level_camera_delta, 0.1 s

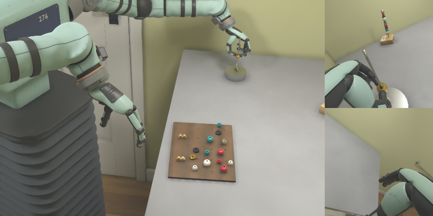R -81 566 682, 0 100 0, 84 0 -55, 81, tips 13 -10 103, 18 89 104, 3 90 105. L 285 790 1386, -8 90 -43, -98 0 18, 7, tips 15 -25 90, 15 -52 92, 5 -38 55. Base. Camera 875, 0 60 80, 100 0 0

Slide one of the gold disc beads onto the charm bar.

R500500500500500500500 L500528499500500500493t500497499i501506497m500500498 B500500500
